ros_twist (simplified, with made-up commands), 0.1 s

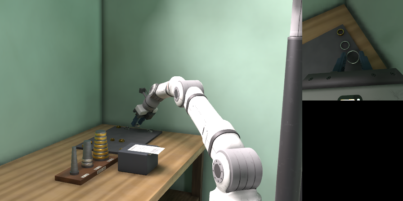R 648 -640 48, 59 -27 -76, -41 -91 0, 34. Base. Camera -77 1003 465, 36 -92 -17, -93 -37 2

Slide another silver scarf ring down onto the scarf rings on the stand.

twist: {linear: {x: -0.025, y: 0.187, z: 0.106}, angular: {x: 0.01, y: 0.05, z: 0.09}}
gripper: {position: 0.027}
cmd_vel: {linear: {x: 0.000, y: 0.000}, angular: {z: 0.00}}
